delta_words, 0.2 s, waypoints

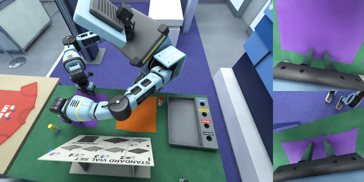R -364 746 478, 0 100 0, 99 0 -16, 35. L -407 746 279, -1 100 0, 99 1 -17, 35. Base. Camera 760, -4 83 55, 100 4 0

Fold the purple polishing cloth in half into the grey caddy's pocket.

R down 3 close 10 L left 1 down 4 tipaway 0 close 10 B500500500
